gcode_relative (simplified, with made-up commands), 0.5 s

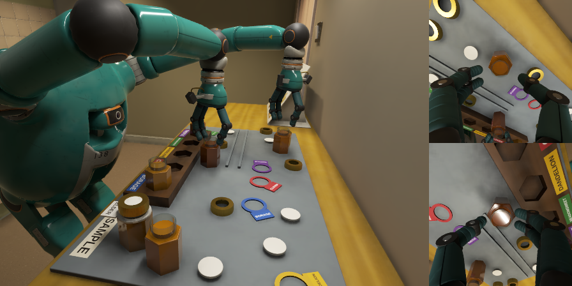R 468 10 92, -1 -1 -100, -91 42 0, 47, tips 0 -32 146, 12 31 147, -12 31 147. L 655 181 121, -1 0 -100, 66 -75 -1, 58, tips 0 38 145, 12 -37 146, -12 -37 146. Base. Camera 664 -628 330, -26 90 -36, 96 29 2

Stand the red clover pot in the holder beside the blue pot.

T1 G91 G1 X0.2 Y0.0 Z-4.7 A0.0 B0.0 C0.0 S17.0
T1 M100 (thumb) 0.0 9.5 -0.8
T1 M100 (index) 0.0 -8.0 -0.8
T1 M100 (middle) 0.0 -5.3 0.0
T2 G91 G1 X0.0 Y0.0 Z0.0 A0.0 B0.0 C0.0 S58.7
